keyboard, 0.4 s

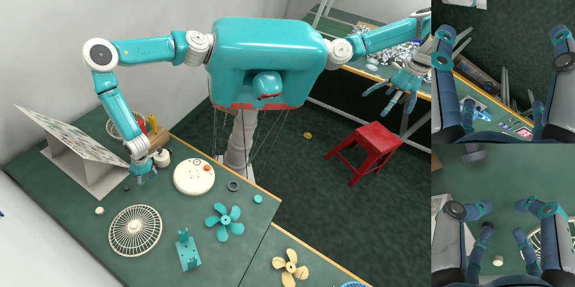R -238 828 472, -7 100 0, -1 0 -100, 41, tips 0 -27 123, 27 0 123, 0 27 123, -27 0 123. L 644 473 606, 0 100 1, 55 0 84, 126, tips 0 73 123, 73 0 123, 0 -73 123, -73 0 123. Base. Camera 901, 6 78 63, 100 -8 0

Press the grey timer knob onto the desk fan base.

R> a74 f15 s20 k1 q2 j1
